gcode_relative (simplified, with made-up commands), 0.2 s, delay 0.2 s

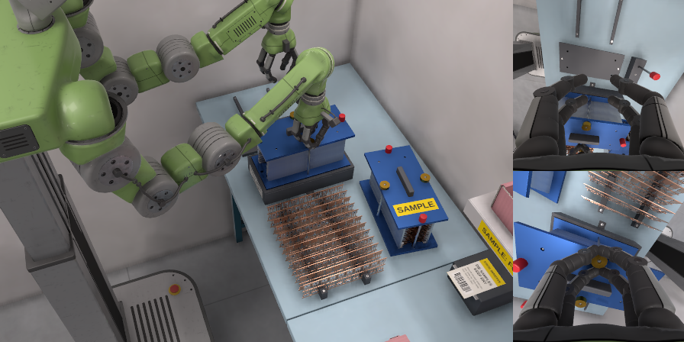R 595 -34 200, 0 0 -100, -93 -38 0, 0, tips 19 -5 146, 18 5 146, -18 6 146, -18 -5 146. L 601 218 236, 0 -1 -100, 99 16 0, 32, tips 19 24 147, 18 -24 146, -18 -24 146, -18 23 147. Base. Camera 147 -971 1278, 19 62 -76, 94 -33 -3

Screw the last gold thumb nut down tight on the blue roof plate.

T1 G91 G1 X0.0 Y-0.2 Z-0.5 A-0.7 B0.1 C-24.1 S0.0
T2 G91 G1 X-0.3 Y-0.2 Z0.2 A0.0 B0.0 C0.0 S32.0
